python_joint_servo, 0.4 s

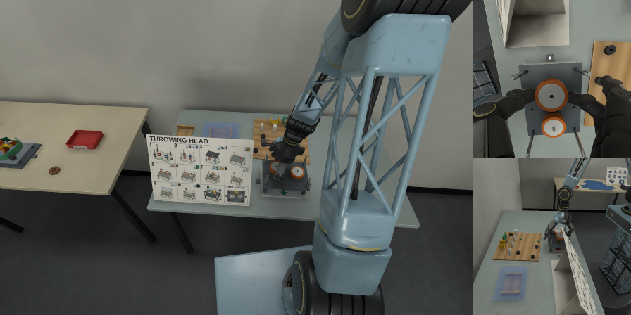R joints 11 28 1 132 23 20 -14, 545 -42 942, 6 13 -99, 96 -29 2, 52, tips 0 -40 165, 30 98 176, 0 35 164, -30 95 176. Torso joints 569. Base. Camera 15 194 1713, 61 -8 -79, -12 -99 0
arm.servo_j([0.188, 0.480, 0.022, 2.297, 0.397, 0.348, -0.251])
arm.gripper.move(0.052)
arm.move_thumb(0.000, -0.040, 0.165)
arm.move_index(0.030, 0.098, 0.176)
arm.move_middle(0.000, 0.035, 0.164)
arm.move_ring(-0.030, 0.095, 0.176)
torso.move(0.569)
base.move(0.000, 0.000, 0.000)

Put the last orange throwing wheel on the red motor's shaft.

arm.servo_j([0.231, 0.492, 0.050, 2.279, 0.415, 0.386, -0.282])
arm.gripper.move(0.038)
arm.move_thumb(0.000, -0.030, 0.162)
arm.move_index(0.030, 0.097, 0.176)
arm.move_middle(0.000, 0.025, 0.162)
arm.move_ring(-0.030, 0.094, 0.176)
